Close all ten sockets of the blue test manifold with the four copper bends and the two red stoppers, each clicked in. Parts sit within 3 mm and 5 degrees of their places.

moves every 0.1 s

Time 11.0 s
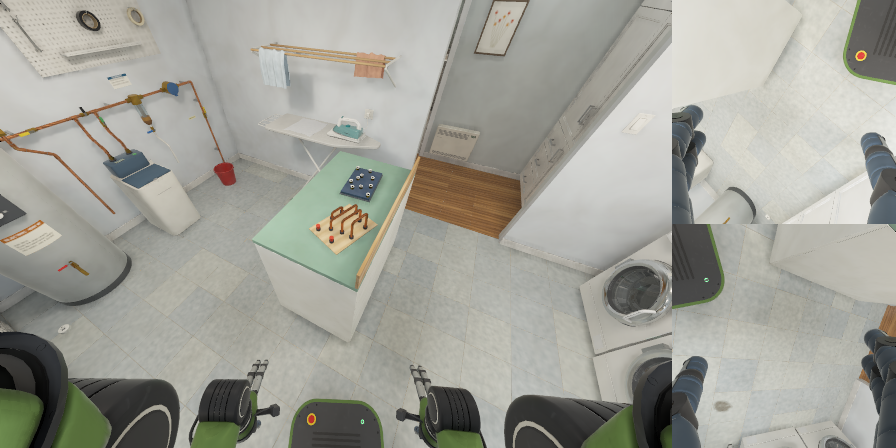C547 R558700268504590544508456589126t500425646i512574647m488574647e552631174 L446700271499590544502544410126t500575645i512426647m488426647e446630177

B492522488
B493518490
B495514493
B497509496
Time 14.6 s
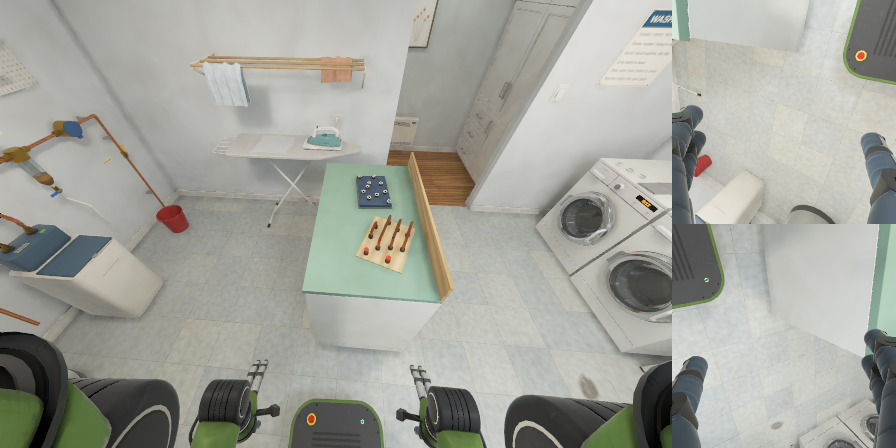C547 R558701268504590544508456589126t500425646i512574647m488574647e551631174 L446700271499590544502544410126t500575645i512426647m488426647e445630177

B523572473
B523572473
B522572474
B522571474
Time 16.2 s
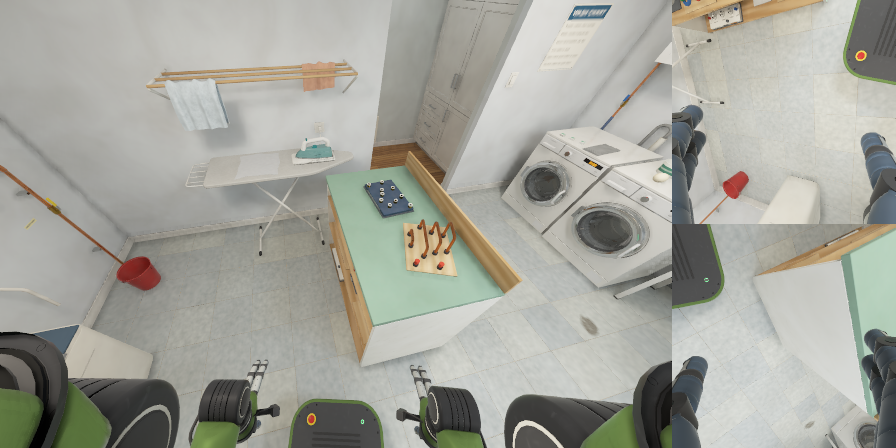C547 R558700268504590544508456589126t500425646i512574647m488574647e551631174 L446700271499590544502544410126t500575645i512426647m488426647e445630177

B515550481
B514547482
B513544484
B512541485
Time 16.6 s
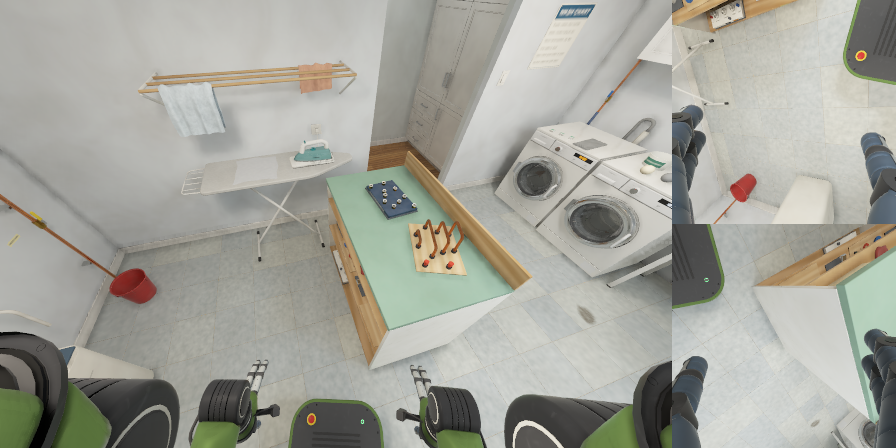C547 R559700268504590544508456589126t500425646i512574647m488574647e551631174 L446700271499590544502544410126t500575645i512426647m488426647e446630177

B511539486
B511536487
B510532488
B508528490
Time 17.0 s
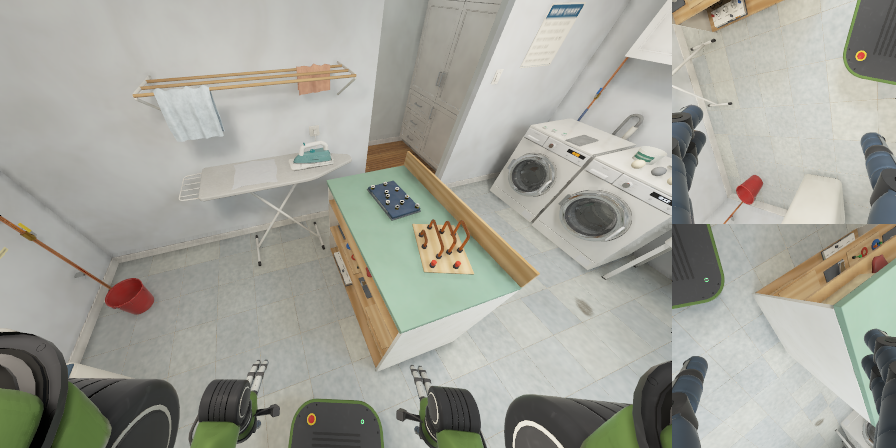C547 R559700268504590544508456589126t500425646i512574647m488574647e551631174 L446700271499590544502544410126t500575645i512426647m488426647e446630177

B507525491
B507522492
B506518493
B504515495
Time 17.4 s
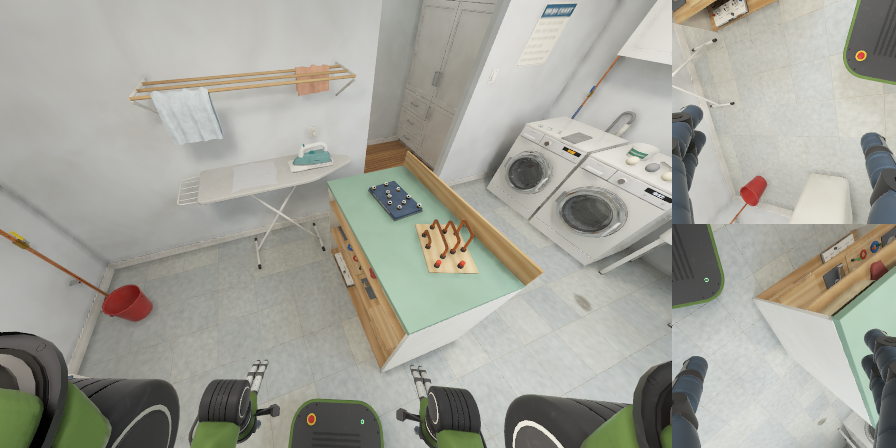C547 R558700268504590544508456589126t500425646i512574647m488574647e550631174 L446700271499590544502544410126t500575645i512426647m488426647e445630177

B503511496
B502507497
B501504498
hold
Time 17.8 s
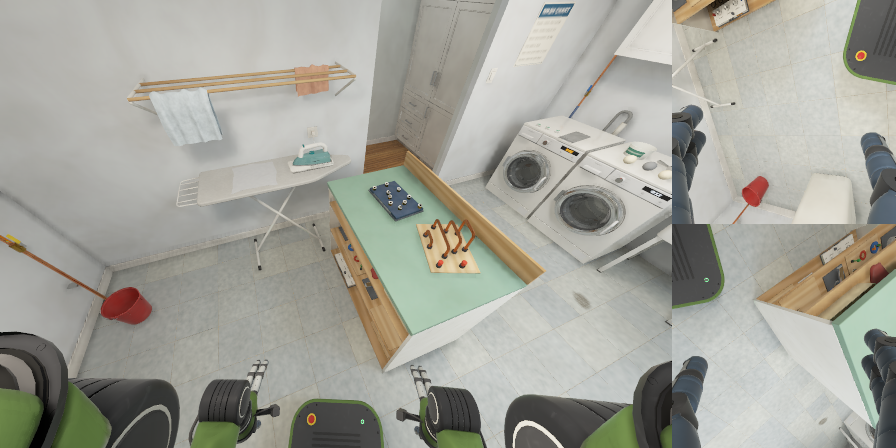C547 R559700267504590544508456589126t500425646i512574647m488574647e551631174 L446700271499590544502544410126t500575645i512426647m488426647e446630177

hold
hold
hold
hold
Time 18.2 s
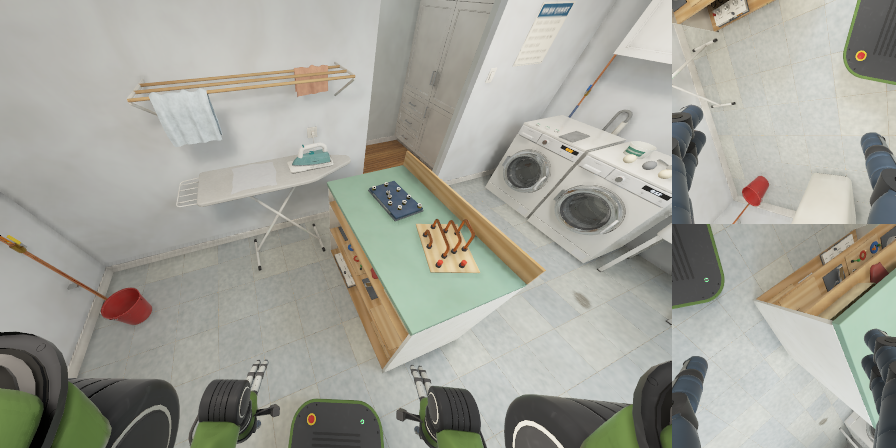C547 R558701268504590544508456589126t500425646i512574647m488574647e550631174 L445700271499590544502544410126t500575645i512426647m488426647e445630177

hold
B503502498
B507505496
B511509493
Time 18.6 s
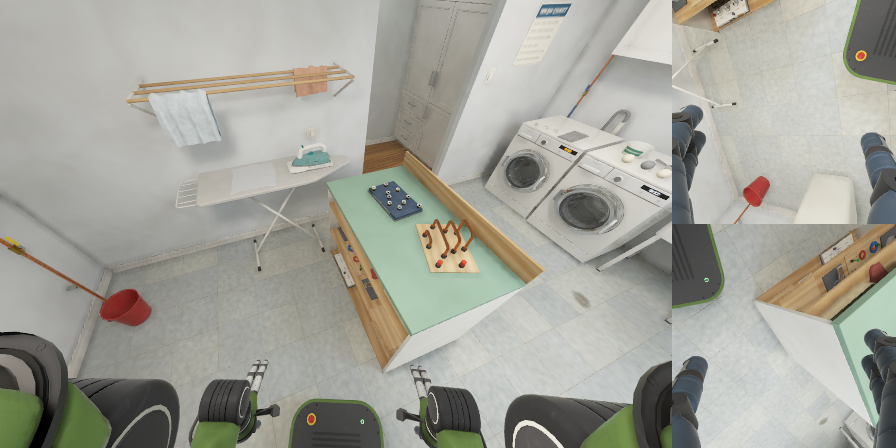C547 R558701268504590544508456589126t500425646i512574647m488574647e550631175 L445699271499590545502545410126t500575645i512426647m488426647e444630178

B516512490
B521516487
B525519484
B529522481
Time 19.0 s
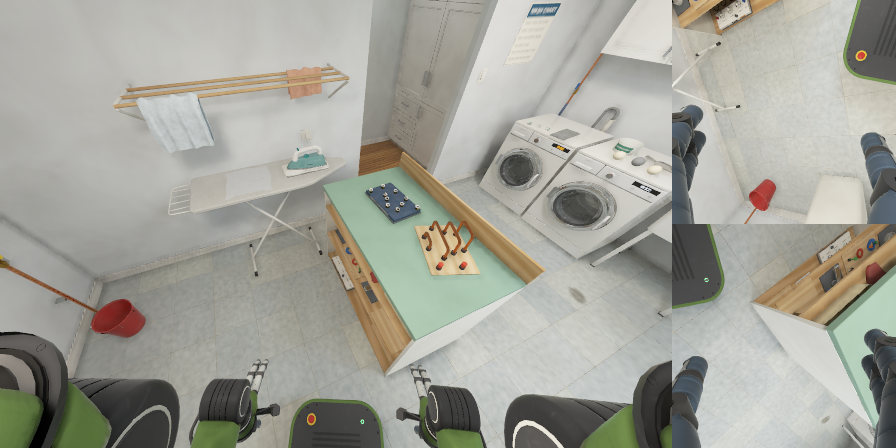C547 R558701268504590544508456589126t500425646i512574647m488574647e550631175 L445700271499590544502544410126t500575645i512426647m488426647e445630178

B534524479
B537527476
B541530474
B544532472
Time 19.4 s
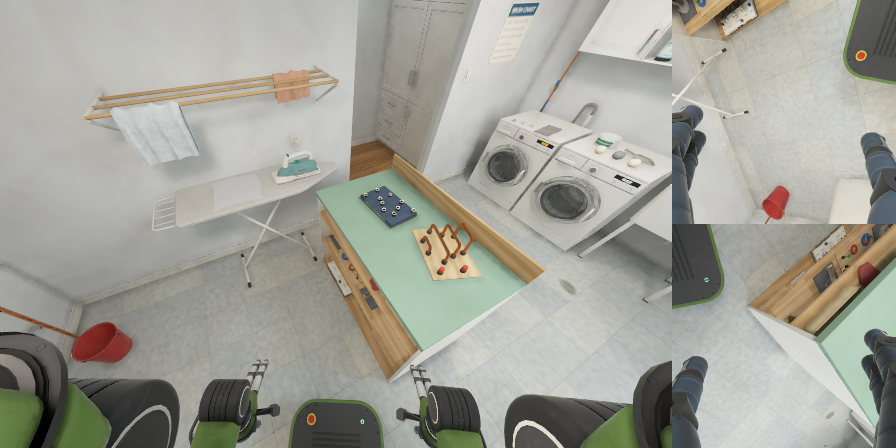C547 R558701268504590544508456589126t500425646i512574647m488574647e550631175 L445700271499590544502544410126t500575645i512426647m488426647e445630178

B548534470
B550536468
B553538467
B555540466
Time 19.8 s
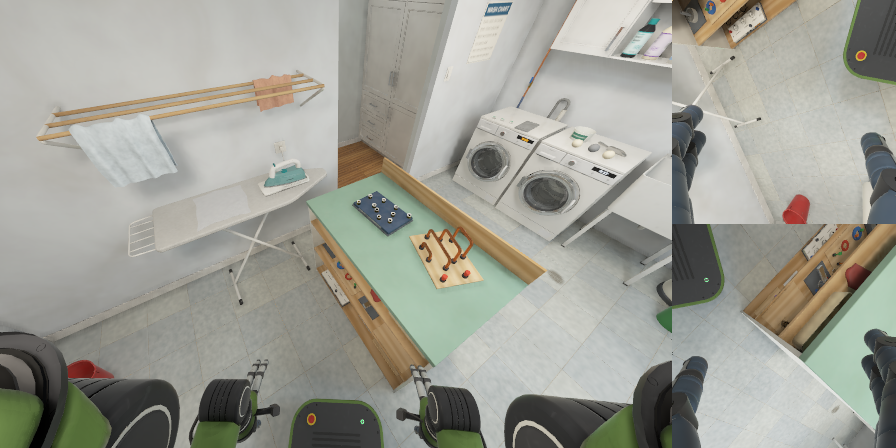C547 R558701268504590544508456589126t500425646i512574647m488574647e550631175 L446700271499590544502544410126t500575645i512426647m488426647e445630178

B557541464
B558542463
B559542463
B560543462
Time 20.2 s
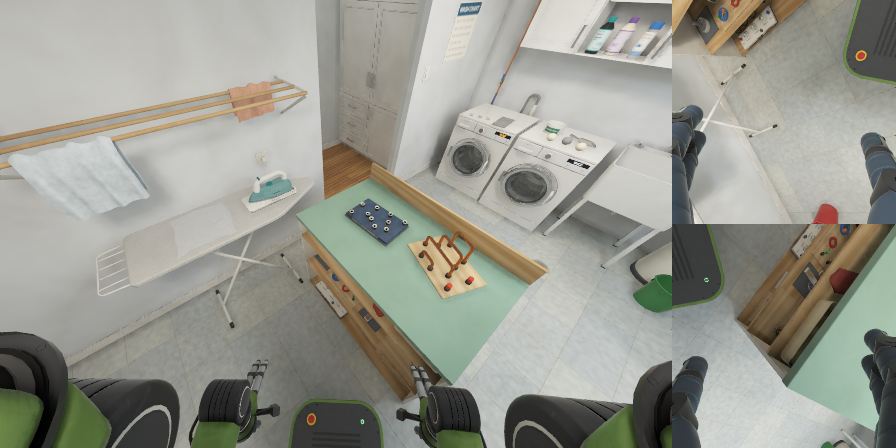C547 R558700268504590544508456589126t500425646i512574647m488574647e551631174 L446700271499590544502544410126t500575645i512426647m488426647e445630177

B561543462
B561544462
B560543462
B560542462
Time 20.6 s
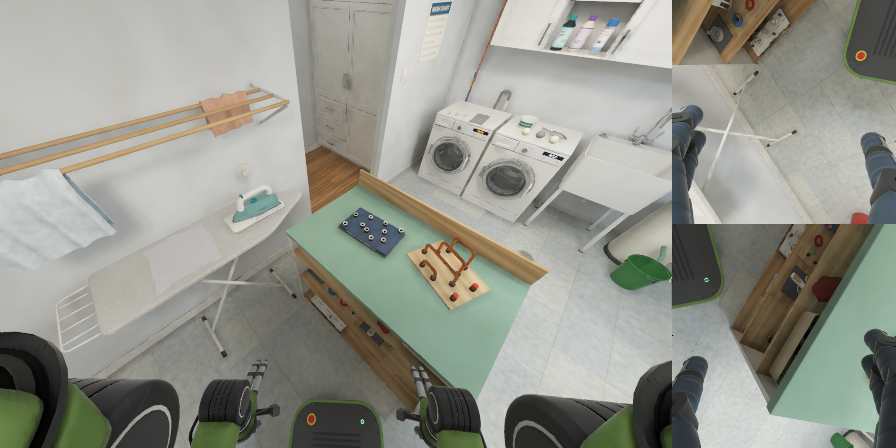C547 R558700268504590544508456589126t500425646i512574647m488574647e551631174 L446700271499590544502544410126t500575645i512426647m488426647e445630177

B559542463
B557541464
B555540466
B553538467
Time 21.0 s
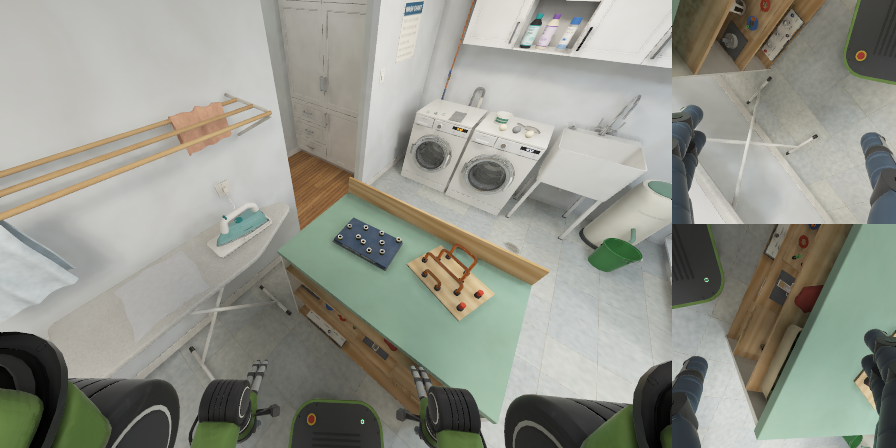C547 R558700267504590544508456589126t500425646i512574647m488574647e551631174 L446700271499590544502544410126t500575645i512426647m488426647e446630177

B550536468
B548534470
B545533472
B541530474
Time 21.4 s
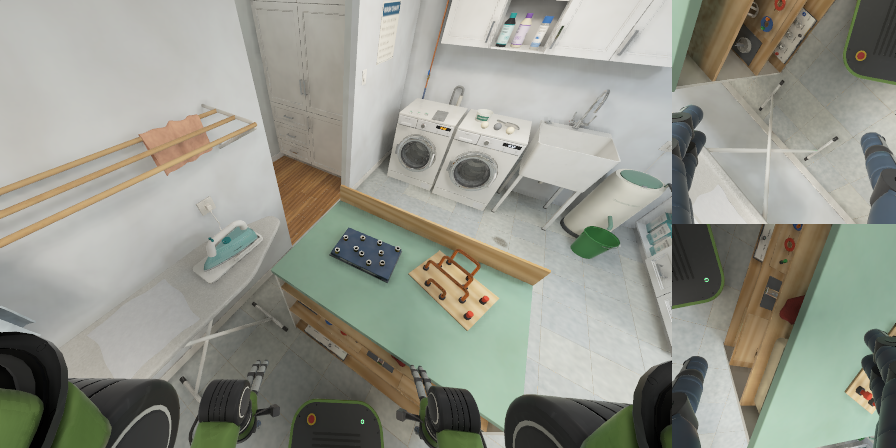C547 R558700267504590544508456589126t500425646i512574647m488574647e551631174 L446700271499590544502544410126t500575645i512426647m488426647e446630177

B537527476
B534525478
B530523481
B525519484
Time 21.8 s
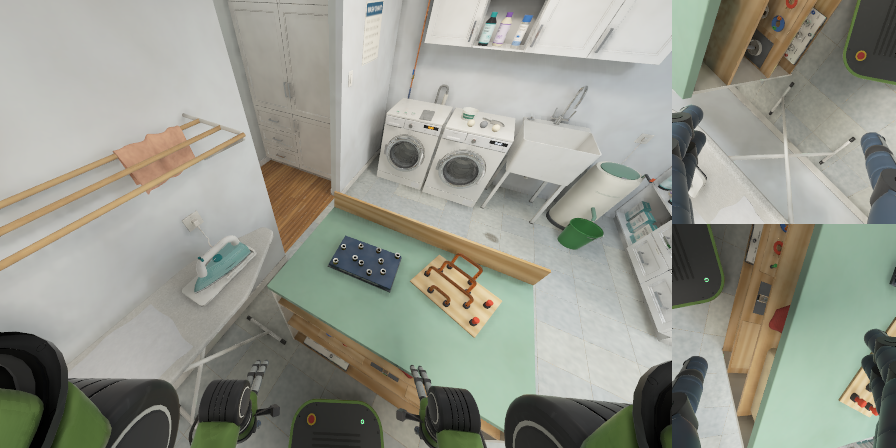C547 R558700267504590544508456589126t500425646i512574647m488574647e551631173 L446700270499590544502544410126t500575645i512426647m488426647e446630176

B521515487
B517512489
B512509492
B507506495
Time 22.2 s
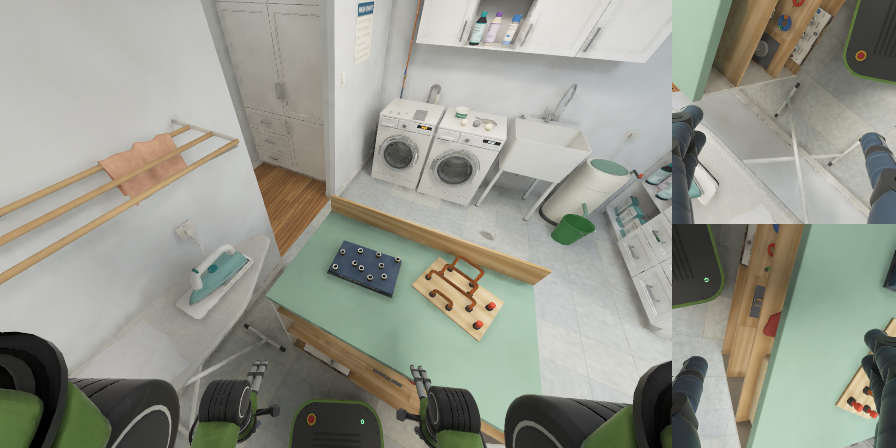C547 R558700267504590544508456589126t500425646i512574647m488574647e551631173 L446700270499590544502544410126t500575645i512426647m488426647e446630176

hold
hold
hold
hold
